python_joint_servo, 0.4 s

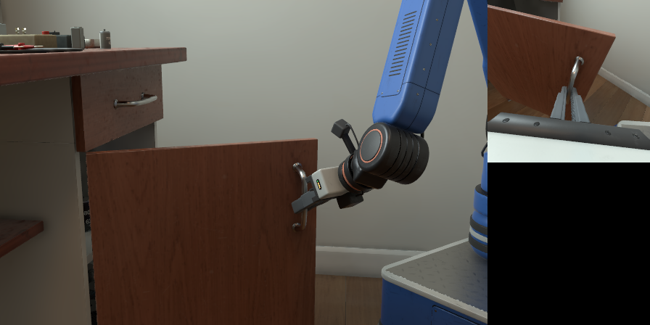R joints -100 35 122 115 -66 -25, 399 506 471, 85 -5 -53, -6 -100 0, 12. Camera -429 1228 794, 80 -56 -21, -57 -82 -1
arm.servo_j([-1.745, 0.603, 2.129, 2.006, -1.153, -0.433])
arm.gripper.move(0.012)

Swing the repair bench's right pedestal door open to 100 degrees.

arm.servo_j([-1.813, 0.669, 1.892, 2.295, -1.243, -0.547])
arm.gripper.move(0.000)
